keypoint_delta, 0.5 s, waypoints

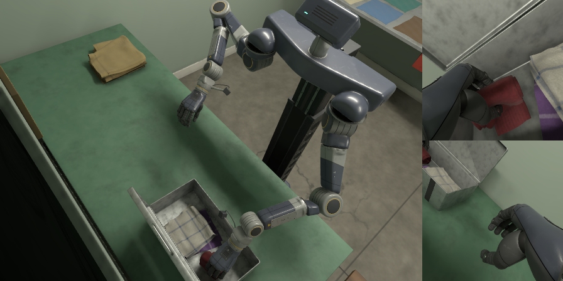R 12 1028 847, -13 97 -22, -56 -26 -79, 39, tips 15 20 124, 21 74 125, 4 74 126, -13 74 122, -27 77 109. L 127 1192 294, -10 99 -10, 69 15 71, 23, tips 15 -29 124, 21 -67 126, 4 -66 125, -13 -62 122, -28 -63 109. Base. Camera 2041, 8 80 59, 100 -10 0

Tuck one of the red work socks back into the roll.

R500500500497499496502501504t500500500i500500500m500499500r500499500l500500500 L493509495491500490498498496t499498499i500501500m500500500r500501500l500500500 B500500500
